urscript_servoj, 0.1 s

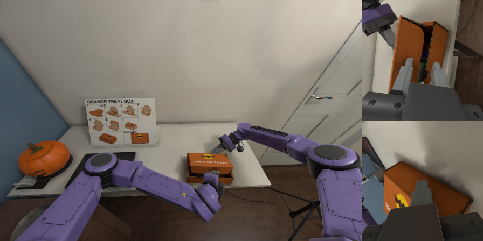R joints 94 43 53 66 9 -83 13, 548 -206 48, -20 76 -62, -4 -64 -77, 0. L joints 76 5 80 115 -130 -92 43, 387 -167 94, 63 -44 -64, -70 5 -71, 35. Torso joints 741. Base. Camera 134 -4 647, 76 -3 -64, -4 -100 0
servoj([1.6423, 0.7441, 0.9191, 1.1517, 0.1560, -1.4523, 0.2271]) # right
rq_move(255) # right
servoj([1.3272, 0.0909, 1.3962, 2.0023, -2.2631, -1.6080, 0.7471]) # left
rq_move(159) # left
set_torso([0.741])
set_base([0.000, 0.000, 0.0000])

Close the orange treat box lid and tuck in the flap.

servoj([1.6406, 0.7429, 0.9191, 1.1497, 0.1579, -1.4570, 0.2279]) # right
servoj([1.2895, 0.0833, 1.3608, 1.9861, -2.3124, -1.5971, 0.7640]) # left
set_base([0.000, 0.000, -0.0001])
